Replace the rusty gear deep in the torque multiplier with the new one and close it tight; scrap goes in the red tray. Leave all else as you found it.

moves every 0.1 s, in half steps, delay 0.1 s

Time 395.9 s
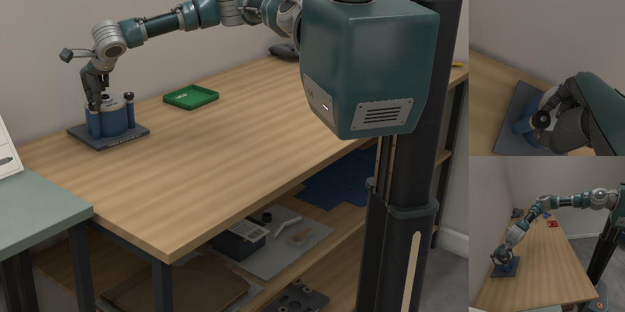C527 R404654625500600500444500583013t515527625i515566626m506543575r490541566l479539559e497588627

Rt503524491i505471489m500500497r500500497l500500497
Rt504533486i507464483m500500497l501500497
Rm500500497r500500497
Rt504533486i504464482m500500497r500500497l501501498
Ri506464483m500500497l501501498
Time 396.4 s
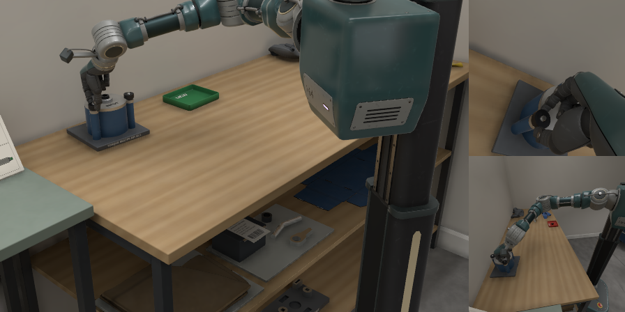C527 R404654625500600500444500583010t515529624i516564626m506544571r490540563l479539556e497588627

Rm500500497r500500497l500500498
Rm500500497r500500497l500500498
hold
R505498497500506500500m500500497r500501497l500501498
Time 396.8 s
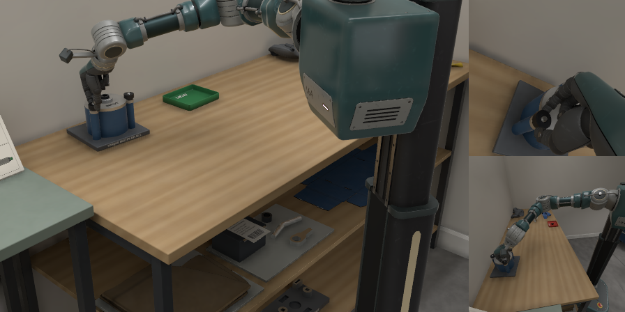C527 R403654625500600500443500582010t514529624i515564626m506544568r490540560l479540554e497588627

R506498497500518500500
R506498499500528500500m500500497
R503498496500532500500m500501498r499501499l500501499
R501498496500532500500e474514484
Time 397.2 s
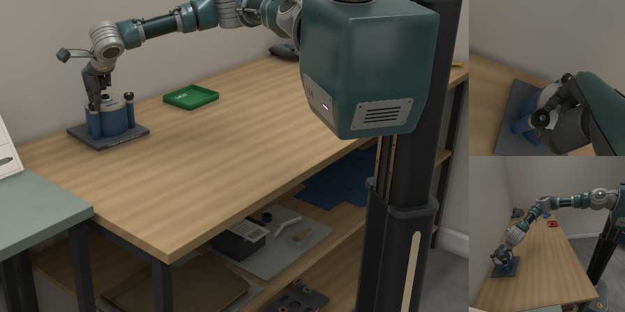C527 R404654626500600500453500588009t515530624i515564626m507544564r490541557l479541552e496590626

R501498496500530500500
R503496496500530500500t508532486r500501499
R503496496500532500500
R501498496500532500500
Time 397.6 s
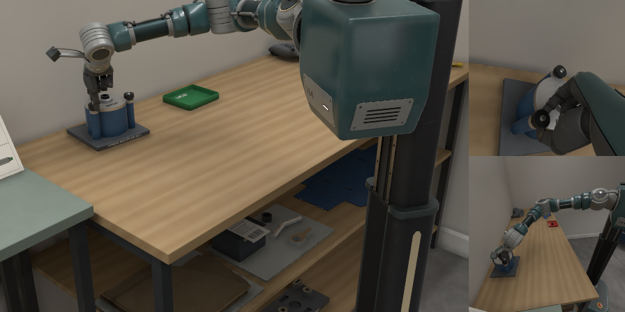C527 R404654626500600500474500597009t511530624i515563626m507545563r490542556l478542551e491593623

R501496496500532500500
R500498498500496500500
Rt511530487i506470485
hold
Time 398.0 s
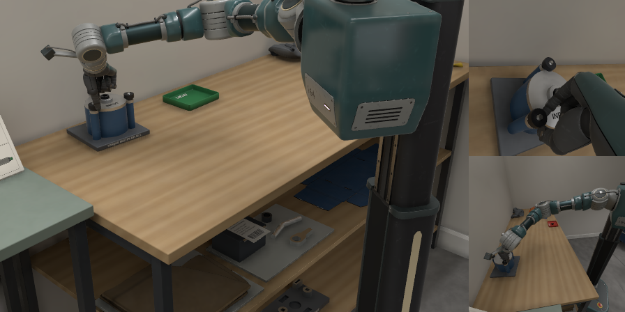C527 R405655626501600501488499599005t511532623i516559625m507545563r490543556l478542551e488595621

Rt506516493i505475486
Ri505474486
hold
R501498496500500500500t507515493i506472485 B500500500
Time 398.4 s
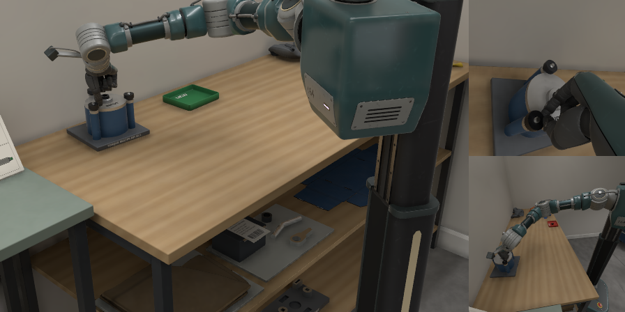C527 R406655628501600501485499599000t511548618i517554624m507545563r490543556l478542551e489594622

Rt507515493i506471485
hold
Rt508517492i506472484
Rt508518492i506471484
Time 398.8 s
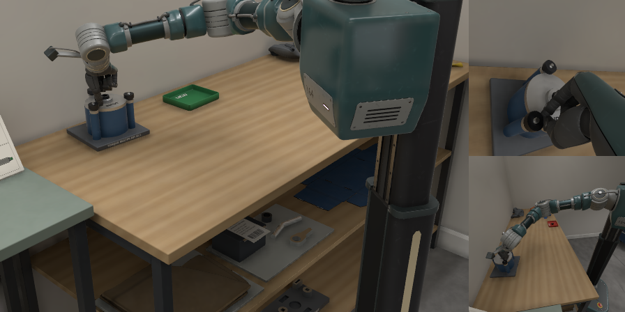C527 R406655628502600502486498599000t510547619i517552624m507545563r490543556l478542551e489594622

R502498498500500500500t508518491
hold
Rt508519490
Ri507473484
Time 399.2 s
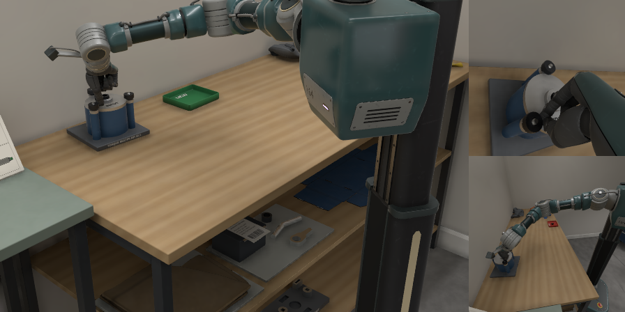C527 R406655629502600502486498599000t510547619i517550624m507545563r490543556l478542551e490594622

R502498498500500500500t508518489
Rt508517489i507474485
Ri507475486
Rt507517489i507477486
Rt507517490i508477487r500501500
Rt506509494i506485492m500500501r500500501l500500501
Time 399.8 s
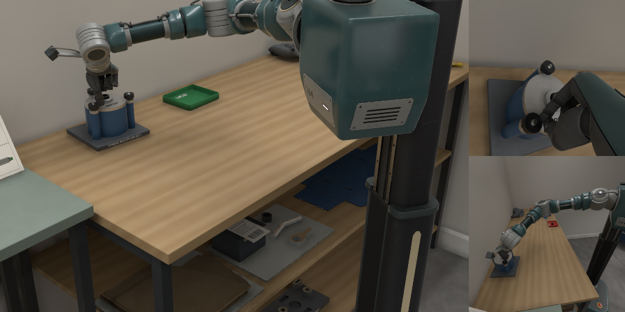C527 R406655629502600502486498599000t509546618i517548623m507545563r490543556l478542551e490594622

Rt504487502i502510503m500499505r500500503l501498503
Rt503465505i500535506m500500506r500498508l501497505
R501496494t503463505i500540506m500498508r500498505l500499504
Rt503472503i500528502m500500506r500499503l500499503
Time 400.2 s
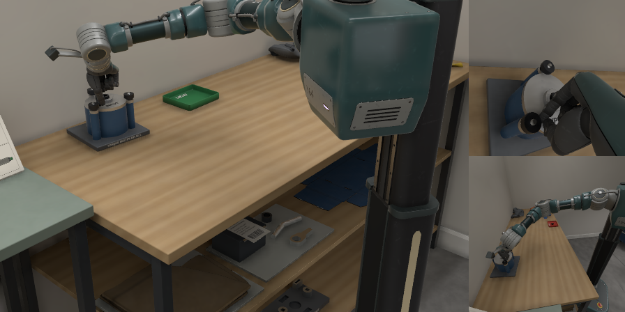C527 R406655629502600502486498599000t510536619i518556625m507544567r490542560l479540554e490594622

Rt503488501i500515499m500500505r500499503l500501503
Rt502498501i499512497r500499504l500500504
Rt501501501i498512497r500500502l500500502
Rt501502501i498512497r500500501
